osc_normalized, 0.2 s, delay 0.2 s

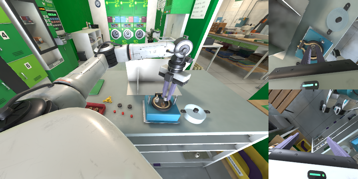R 397 -333 1138, 0 0 -100, 0 100 0, 128. L 508 215 974, 0 0 -100, -7 -100 0, 20. Base. Head 48 39. Camera 127 64 1322, 52 58 -63, 74 -67 0

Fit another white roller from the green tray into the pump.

[0.000, 0.000, 0.000, 0.000, 0.000, 0.000, -1.00, 0.000, 0.000, -0.031, 0.000, 0.000, 0.000, 0.84, 0.000, 0.000, 0.000, 0.000, 0.000]
